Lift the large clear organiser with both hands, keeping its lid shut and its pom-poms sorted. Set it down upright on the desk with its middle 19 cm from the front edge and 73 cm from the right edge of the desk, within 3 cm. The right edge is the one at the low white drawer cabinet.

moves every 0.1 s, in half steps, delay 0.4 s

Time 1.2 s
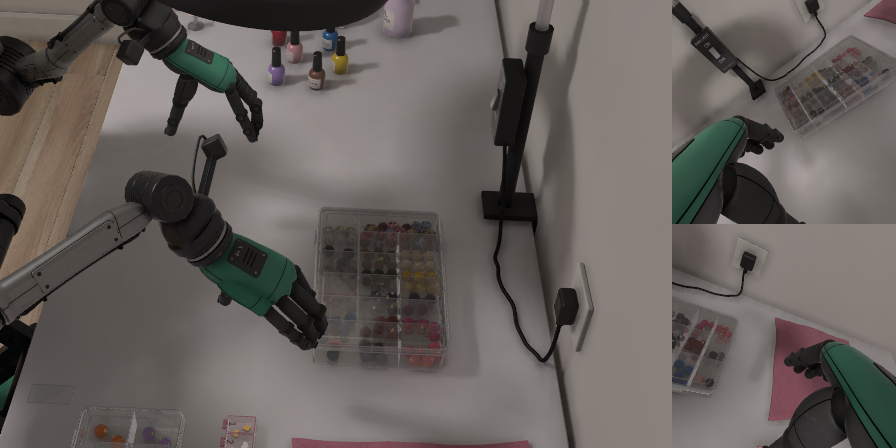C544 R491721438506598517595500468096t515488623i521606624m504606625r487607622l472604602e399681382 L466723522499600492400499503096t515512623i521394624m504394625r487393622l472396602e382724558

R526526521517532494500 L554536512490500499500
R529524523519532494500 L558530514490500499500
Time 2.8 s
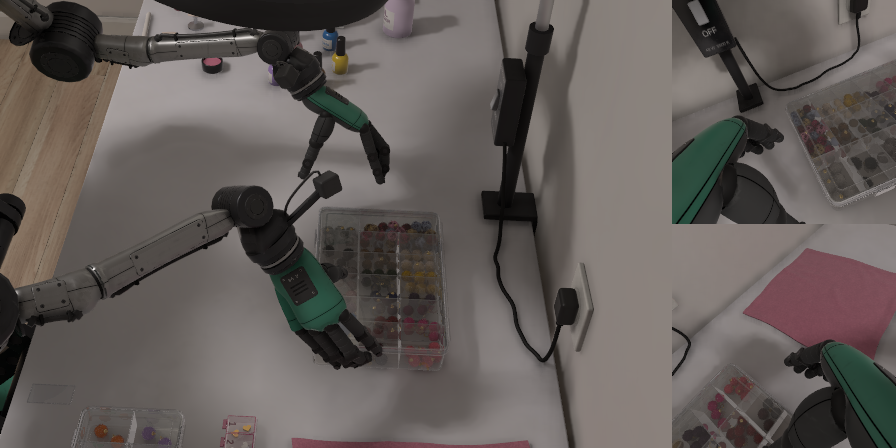C544 R519739455552575542529531409096t515488623i521606624m504606625r487607622l472604602e417692410 L516748532498593462400499503096t515512623i521394624m504394625r487393622l472396602e410710563

R504500500504506500500 L514498499
L502498498500500498500
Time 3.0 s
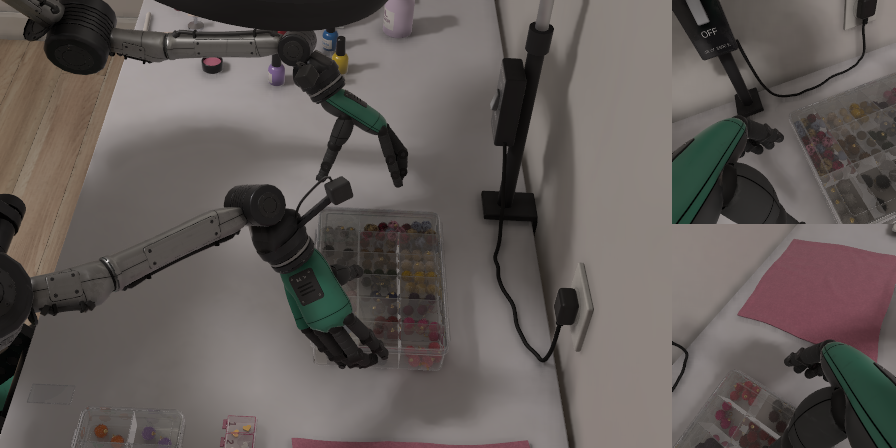C544 R522740456557571540519536409096t515488623i521606624m504606625r487607622l472604602e419691414 L522750532498591459400499503096t515512623i521394624m504394625r487393622l472396602e415705562

hold
R500500502
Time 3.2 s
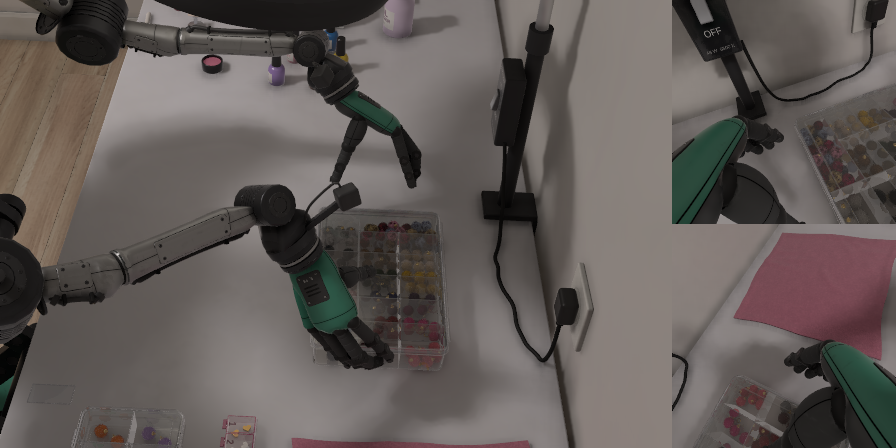C544 R524741456561569539513539409096t515488623i521606624m504606625r487607622l472604602e421689415 L526750532498591458400499503096t515512623i521394624m504394625r487393622l472396602e419701561

R503518506e505496510 L502516500
R507542511e510492521 L506540499
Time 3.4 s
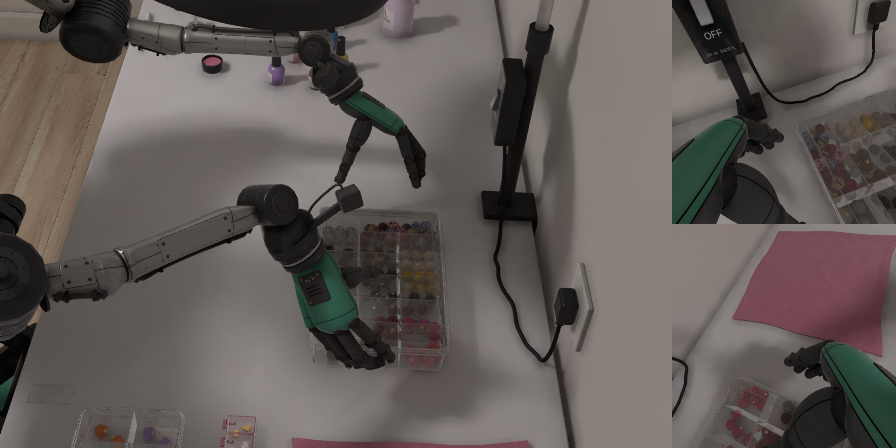C544 R524741456560569539513540409096t515488623i521606624m504606625r487607622l472604602e421689415 L526750532498591458400500503096t515512623i521394624m504394625r487393622l472396602e419701561

R506554515e515492527 L507552493
R502552520e513496529 L505550485
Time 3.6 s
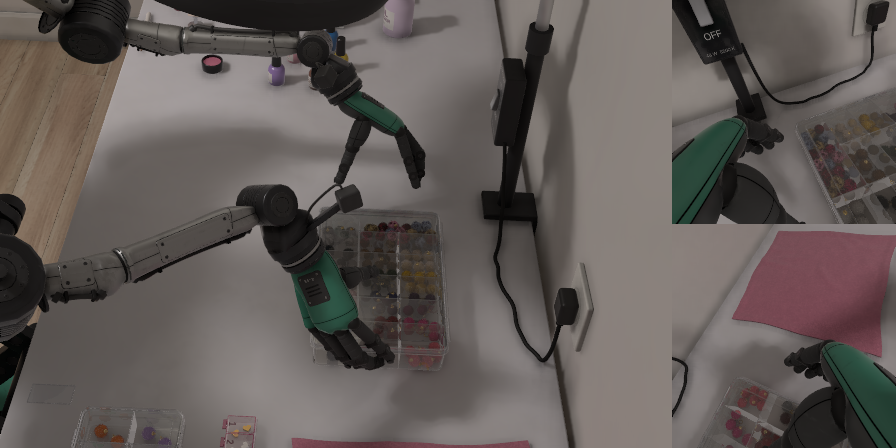C544 R524741456560569539513540409096t515488623i521606624m504606625r487607622l472604602e421689415 L526750532499591458400500503096t515512623i521394624m504394625r487393622l472396602e419701561

R500536522e513494527 L500536480
R501520526e513490527 L499520472
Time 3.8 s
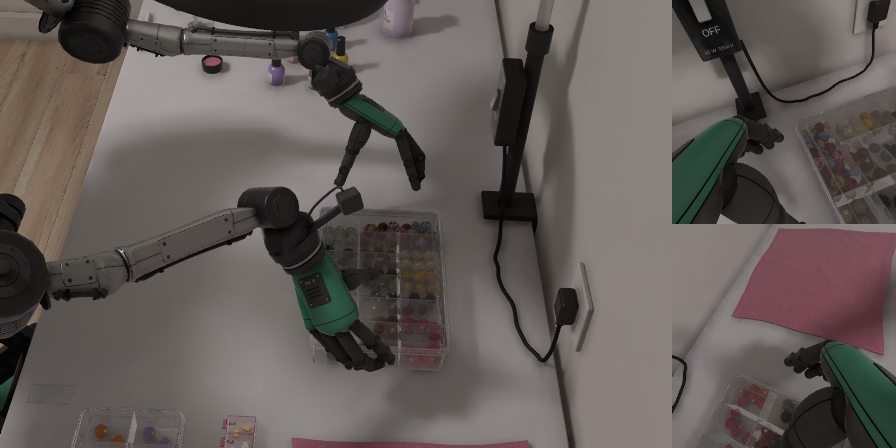C544 R525745457560569539513540409096t515488623i521606624m504606625r487607622l472604602e422688417 L526754532499591458400500503096t515512623i521394624m504394625r487393622l472396602e420700560

R501508530e513486527 L497510470
R501502532e511490527 L498504466
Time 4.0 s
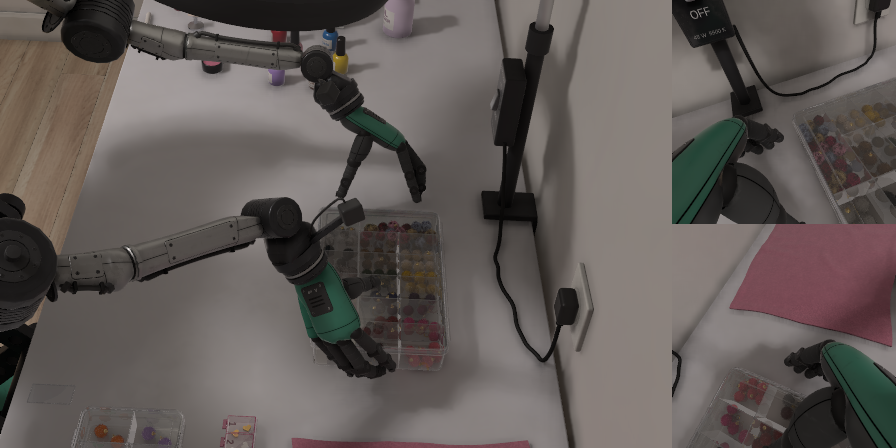C544 R525750459560569539513540409096t515488623i521606624m504606625r487607622l472604602e423688419 L527758531498590457400500503096t515512623i521394624m504394625r487393622l472396602e421699559

R501494526e508492517 L499496476
R500486516e505494506 L498488484
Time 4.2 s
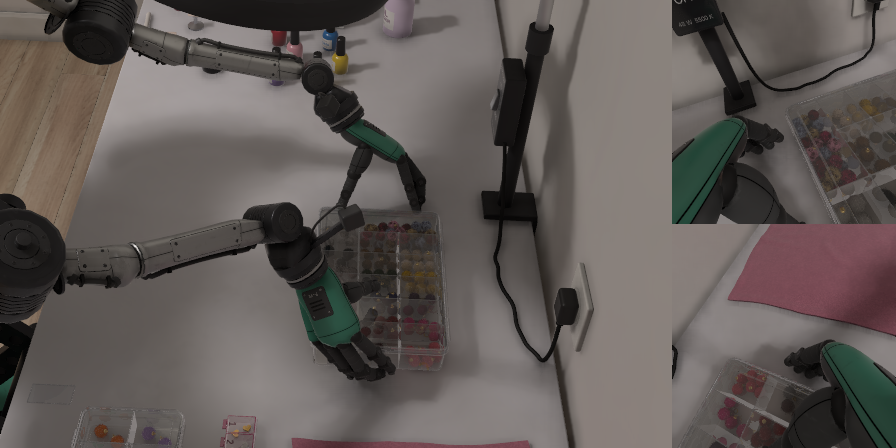C544 R526754462560569539513540409096t515488623i521606624m504606625r487607622l472604602e425687423 L527762527499590457400500503096t515512623i521394624m504394625r487393622l472396602e422698556

R499474514l500497502 L497474488i503502501
R499458512 L497458488t505501500
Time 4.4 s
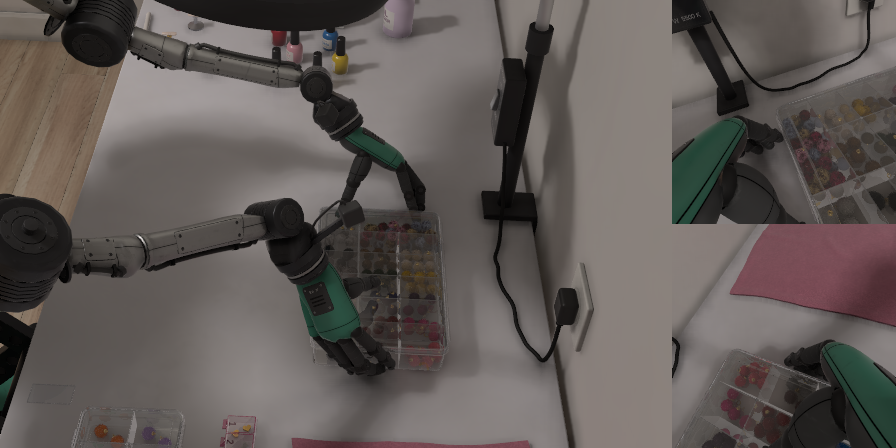C544 R526754465560569539513540409096t515488623i521606624m504606625r487607622l472606601e426686426 L527763525499591458400500502096t515512623i519393624m504394625r487393622l472396602e422698554

R499454512l500496503 L495454490t507502500i504503501
R499460512 L495458490
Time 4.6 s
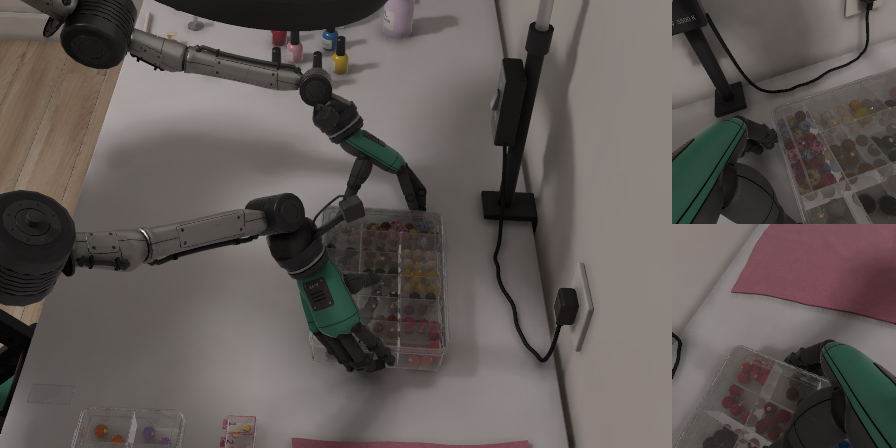C544 R526754465560570539513539409096t515488623i521606624m504607625r487607622l472607601e426685426 L527762524499591458400500502096t511511623i517392623m504394625r487393622l472396602e422698554

R501474510l501495503 L497472490t508502500i505504502
R501486510i500498501m500499500 Lt509502500
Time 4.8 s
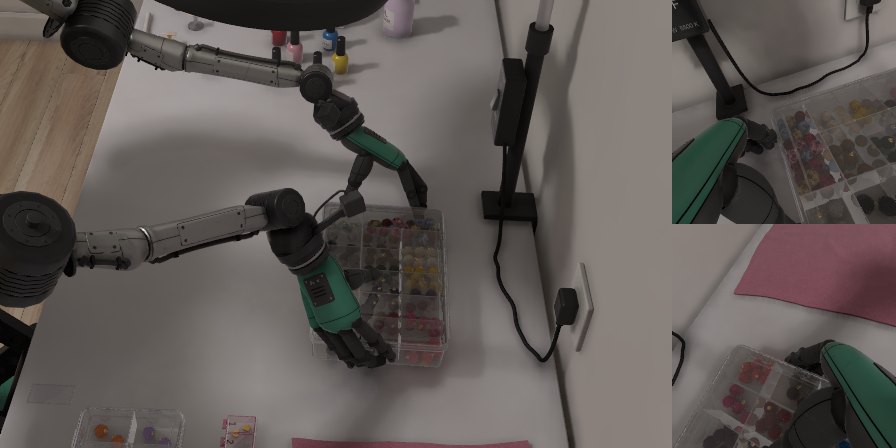C544 R526751465560570539513539409096t515488623i521607624m504607625r487607622l472607601e426684425 L527760524499591458400500502096t510511623i517392623m504394625r487393622l472396602e422699554

Lt509502500i506504502
Lt509502500i506504502
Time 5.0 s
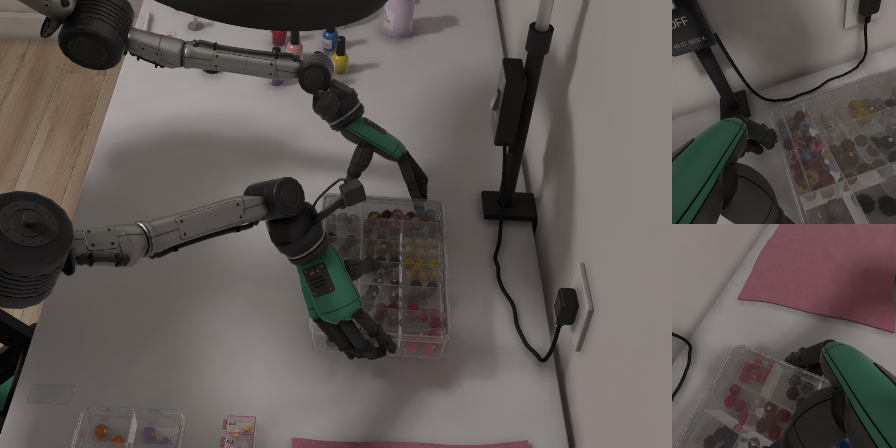C544 R526746465560570539513539409096t515488623i521607624m504607625r487607622l472606601e427683423 L527755524499591458400500502096t511512623i517393623m504394625r487393622l472396602e421700556

Rl500495503 L497494488t509501500i507504502
Lt509501500
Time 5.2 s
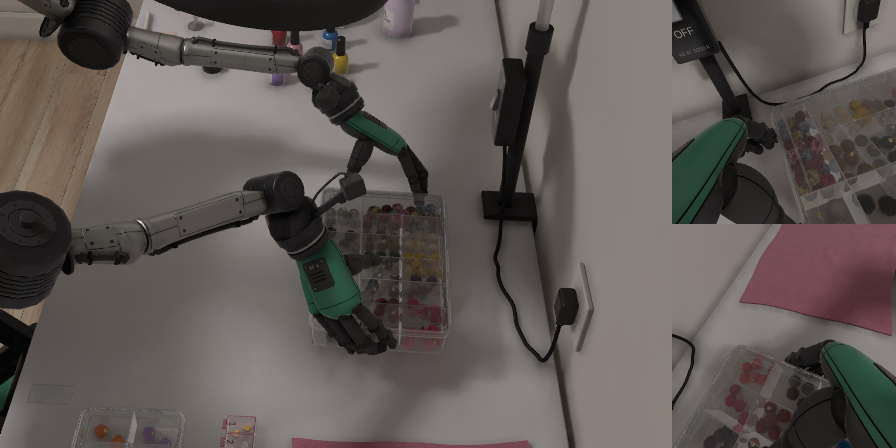C544 R526745465560570539514539409096t515488623i521607624m504607625r487607622l472606601e427682422 L527753524499591458400500502096t512512623i517393623m504394625r487393622l472396602e420701556

Lt509501500i508503501
Rl501495503 Lt509500500
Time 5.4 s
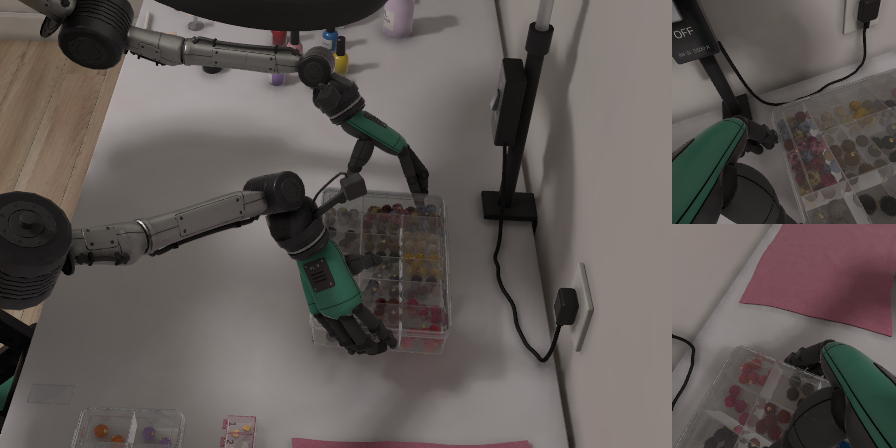C544 R526745465560570539514539409096t515488623i521606624m504606625r487607622l472606601e427681422 L527753524499591458400500502096t513513623i518394624m504394625r487393622l472396602e420700556

Lt509500500i508503501
Rl501494503 Li508503501
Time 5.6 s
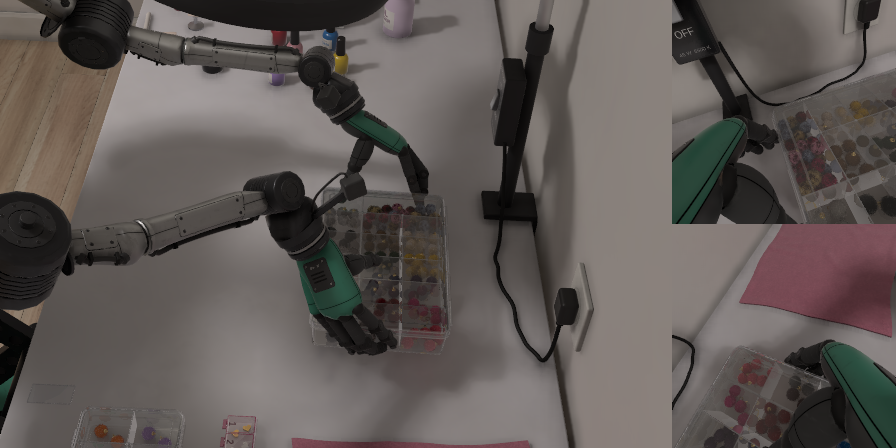C544 R526745465560570539514539409096t515488623i521606624m504606625r487607622l472606602e427681422 L527753524499591458400500502096t513513623i518394624m504394625r487393622l472396602e420700556

Lt509499501i508502501
Lt510498501
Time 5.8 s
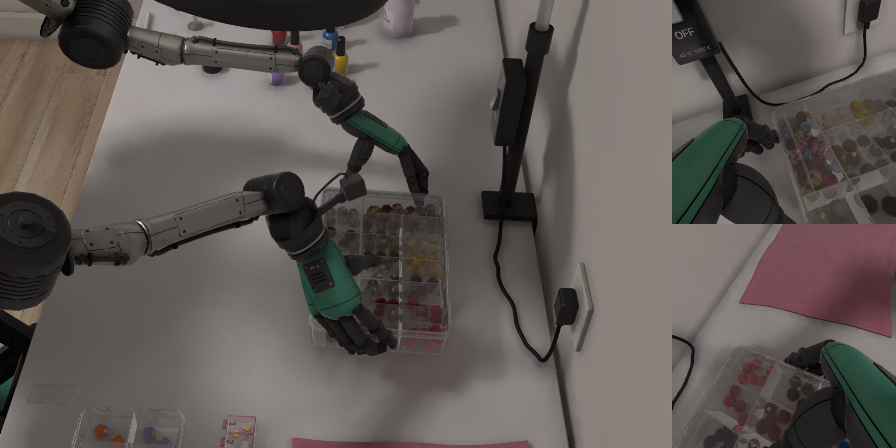C544 R526745465560570539514539409096t515488623i521606624m504606625r487607622l472605602e427681422 L527753524499591458400500502096t515513623i519395624m504394625r487393622l472396602e420700556

Rl501494503 Lt508498501i508501501
R500494516502502498500
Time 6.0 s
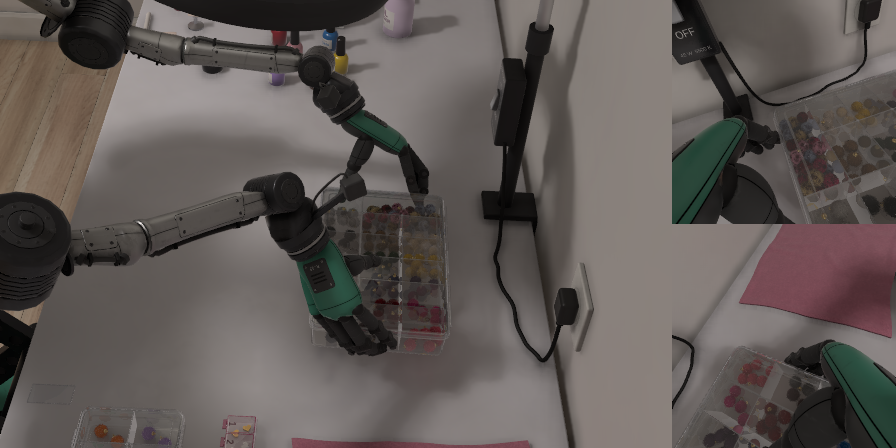C544 R526745465560570539514539409096t515488623i521606624m504606625r487607622l472605602e427681421 L527753524499591458400500502096t515514622i520396624m504394625r487393622l472396602e420700556

R494494517 L488496485
R481494514l500495503 L476494484
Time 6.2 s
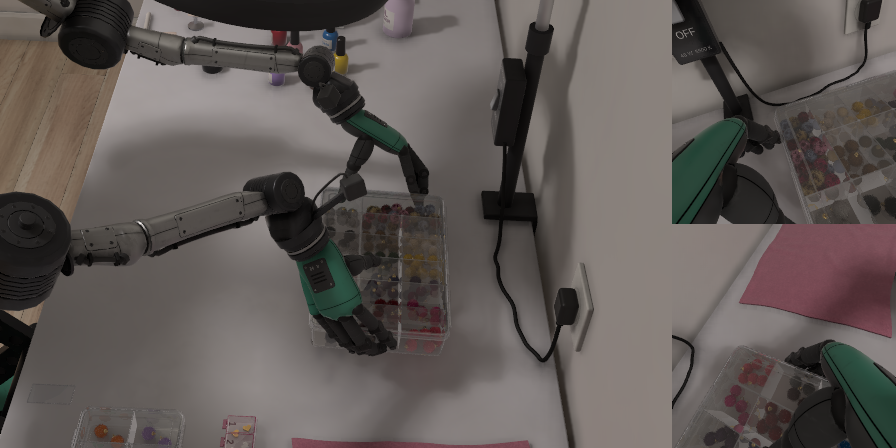C544 R526745465560570539514539409096t515488623i521606624m504607625r487607622l472603603e427681421 L527753524499591458400500502096t516514622i521395624m504394625r487393622l472396602e420700556

R463492510 L458492480t508499500e463534528
R447490508 L441488476i506503501e450542537
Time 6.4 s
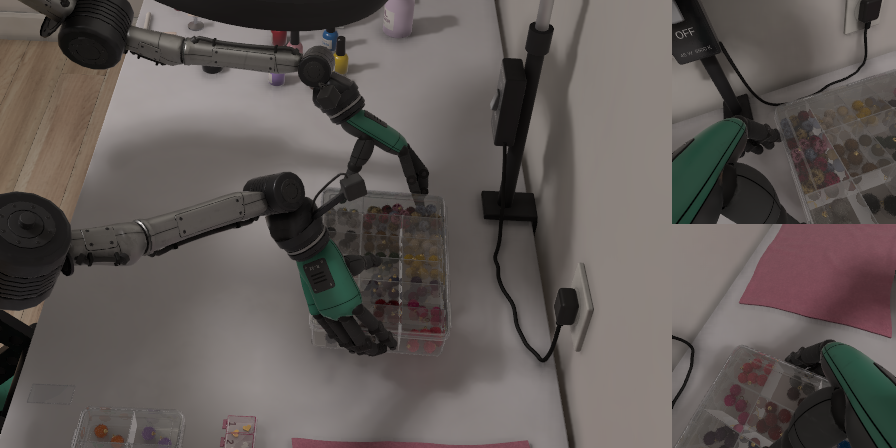C544 R526745465560570539514539409096t515488623i521607624m504607625r487607622l472603603e427681422 L527753524499591458400500502096t516512623i522394624m504394625r487393622l472396602e420700556

R430488505l500496502 L421490472t508499500
R416488503 L408488469498502500500
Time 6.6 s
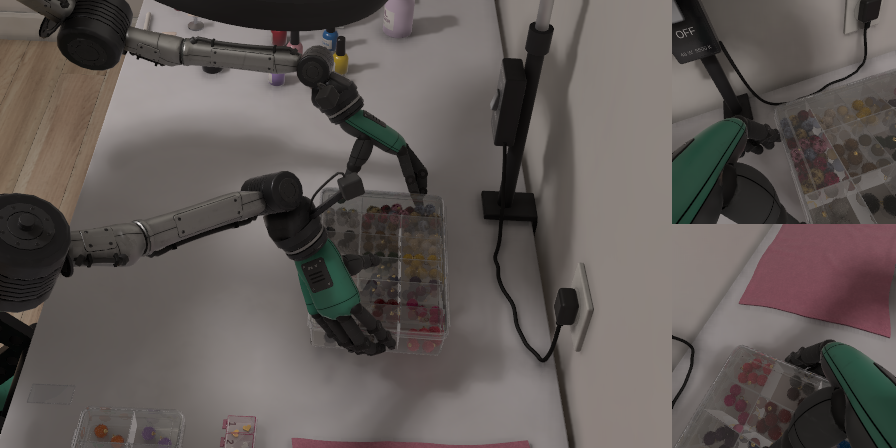C544 R524744465560570539514539409096t515488623i521606624m504607625r487607622l472603603e426682420 L525753524499591458400500501096t516512623i522394624m504394625r487393622l472396602e418703557

R408488502l500496502 L398488468t510500500i506504501
R404490502504500500500 L396490467
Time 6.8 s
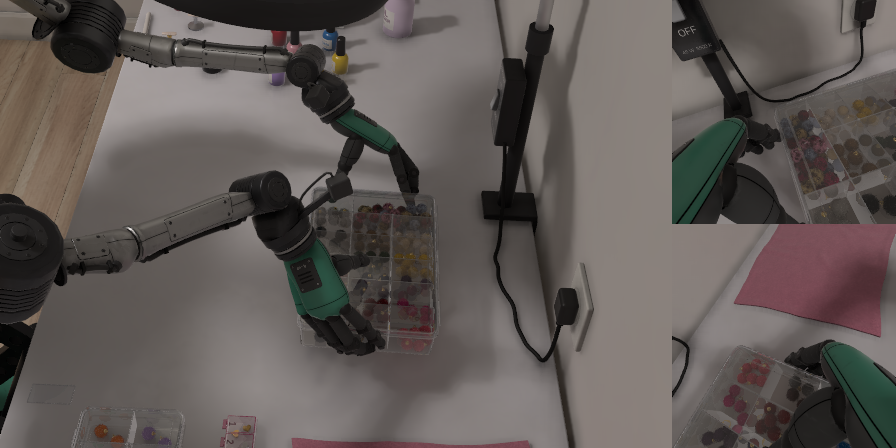C544 R519744464560570539514539409096t515488623i521606624m504606625r487607622l472604603e424682414 L520752523499591459400500501096t515512623i522394624m504394625r487393622l472396602e414707562

R406490502i500501500 L396494467t511499500
R406494502l500497501 L396494467
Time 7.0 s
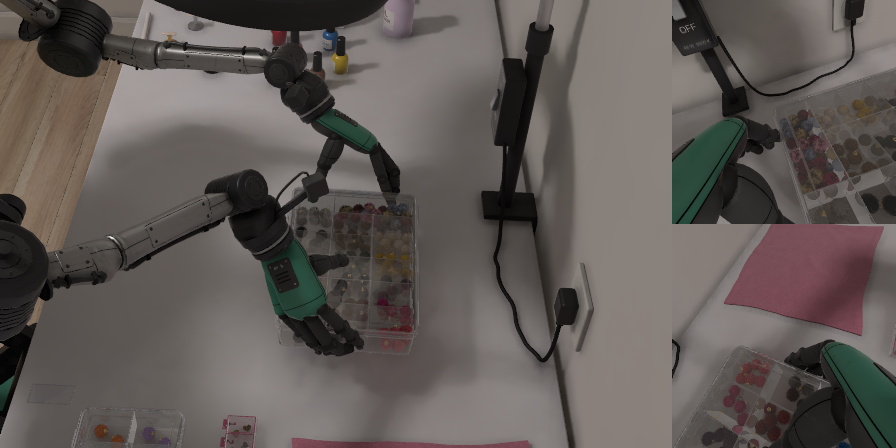C544 R512743463560570539514539409096t515488623i521605624m504606625r487607622l472604603e423682411 L514752522500591459400500501096t515512623i521394624m504394625r487393622l472396602e410710563

R406496502 L396496469496502500500t512497501
R406498502 L396500467
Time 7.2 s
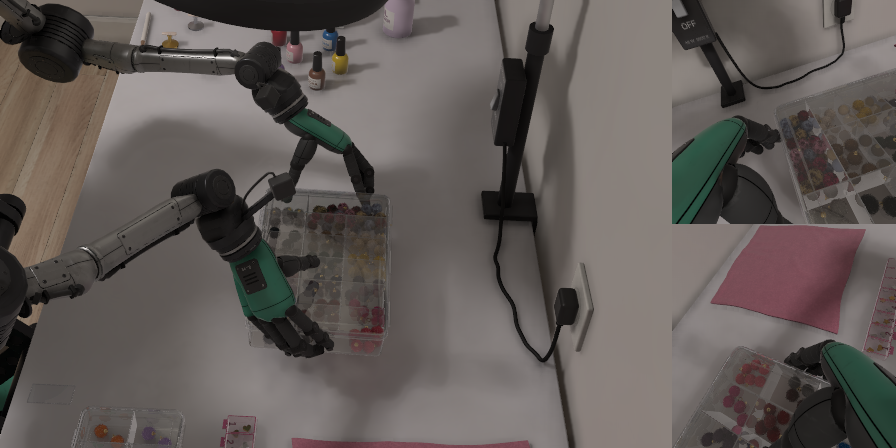C544 R502742461560570539514539409096t515488623i521605624m504606625r487607622l472604603e419682404 L504751521500591459400500500096t514513622i521394624m504394625r487393622l472396602e401715567

R410502501504502500500 L398502468t512495501
R416506501 L404506468
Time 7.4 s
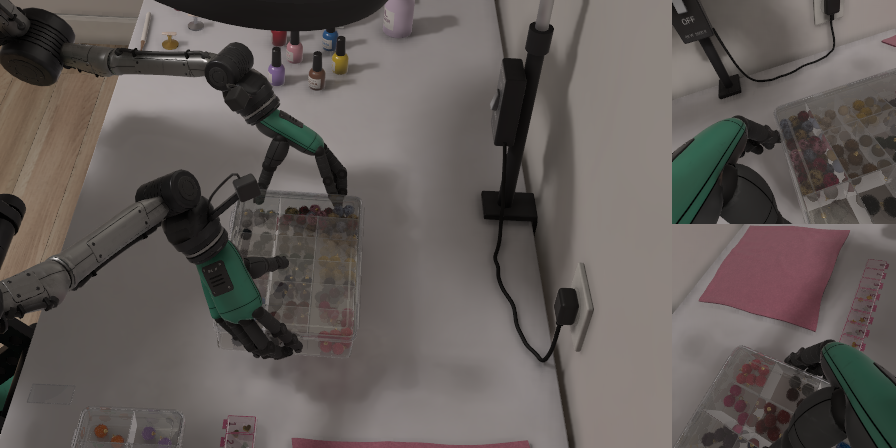C544 R492742460560570540515539409096t515488623i521606624m504606625r487607622l472604603e415681398 L493750519500591459400500500096t514513622i521395624m504394625r487393622l472396602e393718569

R424510502 L414512469t511496501i507501501
R432514505 L423516472t509496501
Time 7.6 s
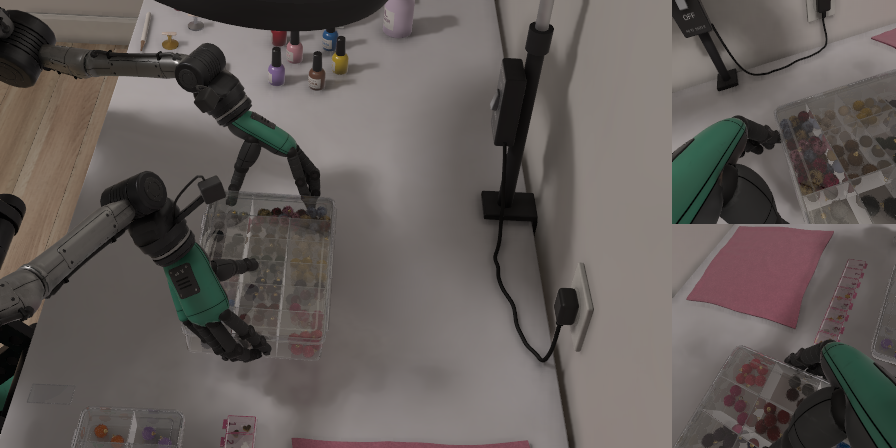C544 R482742458560570540515539409096t515488623i521606624m504606625r487607622l472604602e411681393 L483750518501591459400500499096t514514622i521396625m504394625r487393622l472396602e384721571

R445520508l499498501e493500495 L435520475t508497501
R457524509504502500500e514484503 L447524477498502500500t507498500
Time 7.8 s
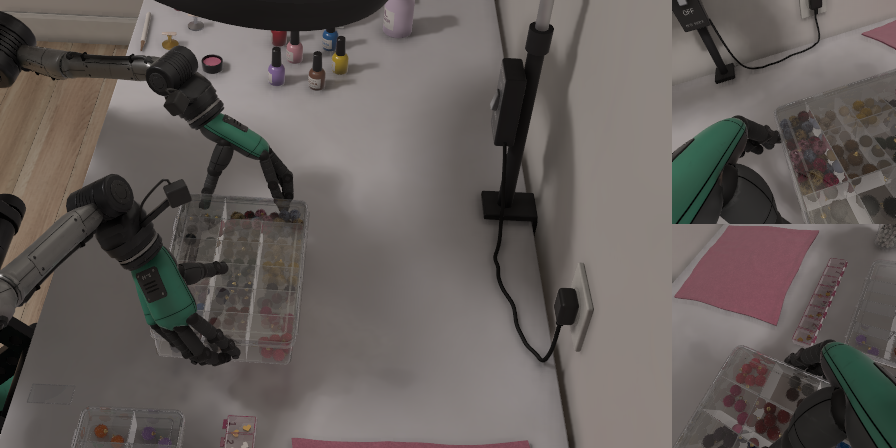C544 R470743456559570540516539409096t515488623i521606624m504606625r487607622l472604602e404681387 L471751516501591459400500499096t514513622i521395624m504394625r487393622l472396602e372723573

R473526509e529474509 L464526480t505499500
R485526512e534478517 L476526480t504499500i507506502
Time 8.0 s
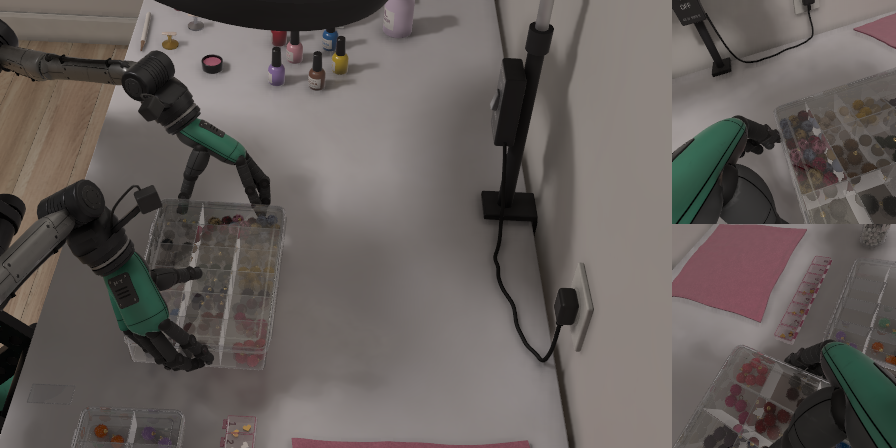C544 R464744455559570540516539409096t515488623i521606624m504606625r487607622l472604602e402682385 L465753515500591459400500500096t513511623i521394624m504394625r487393622l472396602e368723574

R495522513e532484521 L486524483t508499500i507507502
R501522512i500499500e528490521 L490524485i507508503
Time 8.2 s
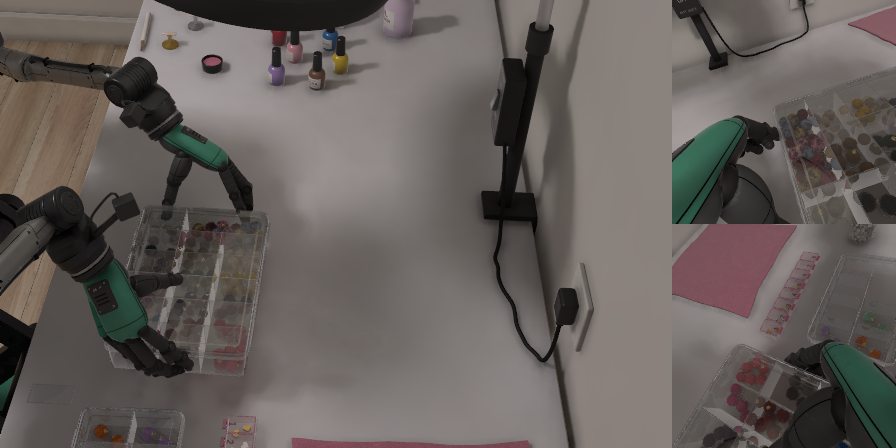C544 R458747455559570540516539409096t515488623i521606624m504606625r487607622l472604602e401680384 L458756514500591459400500499096t511509623i521391623m504394625r487393622l472396602e360723574

R503516512e524496518 L493516487
L495506486i506509503
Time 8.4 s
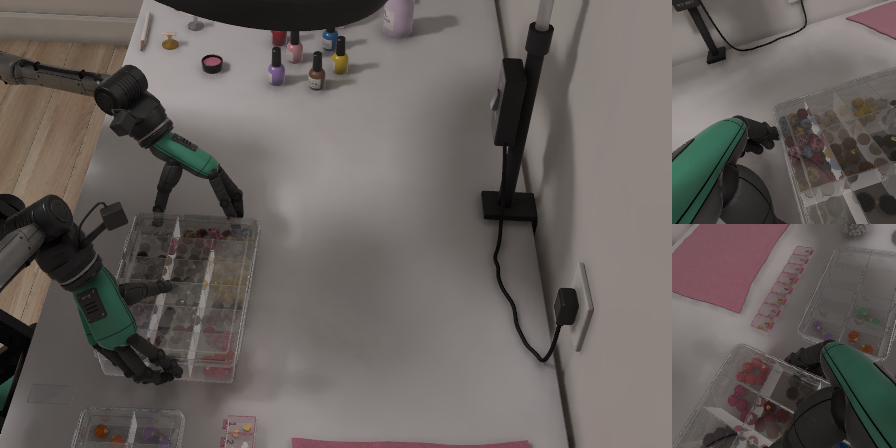C544 R456750454559570540516539409096t515488623i521606624m504606625r487607622l472604602e402678384 L457758513500591459400500499096t510509623i521391623m504394625r487393622l472396602e359723574

Li506510503
Rl499499501 L494504485t508499501
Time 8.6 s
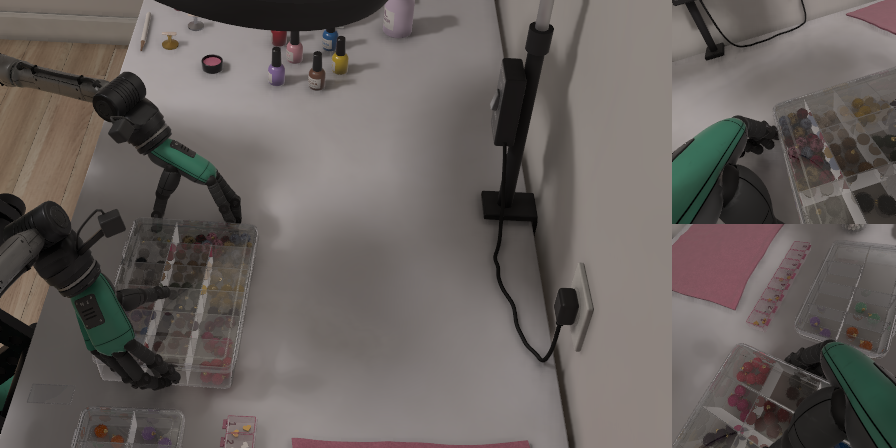C544 R455753454560570540516539409096t515488623i521606624m504607625r487607622l472604602e406676386 L456762513500591459400500499096t510508622i521391623m504394625r487393622l472396602e357722574

Li505511504
hold
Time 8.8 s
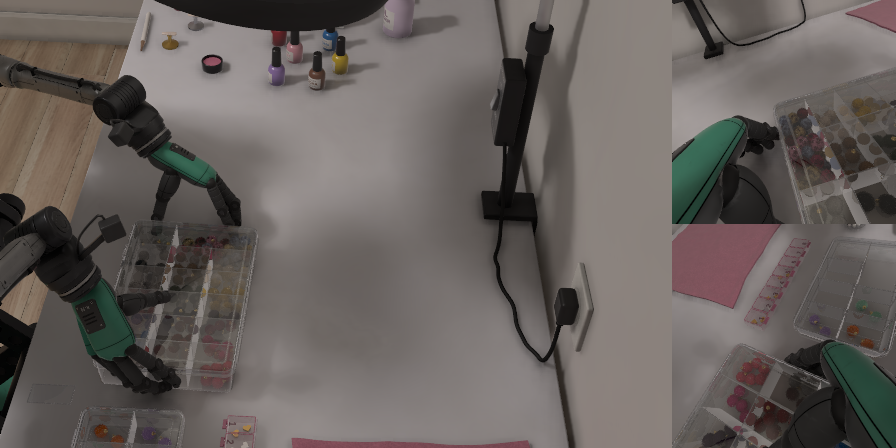C544 R455754454559570540516539409096t515488623i522606624m504606625r487607622l473604603e407675386 L456762513501591459400500499096t511508622i522391623m504394625r487393622l472396602e357723574

Li505511504
Ri499498500l499498501 Li505511504
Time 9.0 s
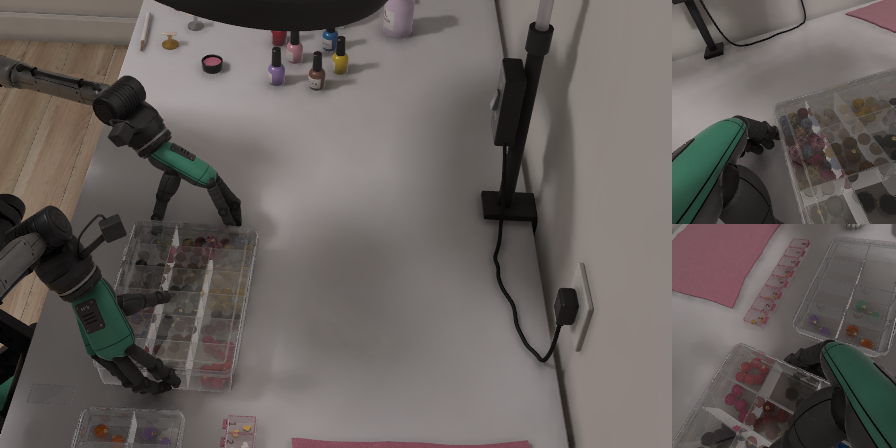C544 R455754454559570540516539409096t515488623i522606624m504606625r487607622l473604603e407675386 L456762513501591459400501499096t511509622i522392623m504394625r487393622l472396602e357723574

Li505511504
R502500504 L493504495i504512504
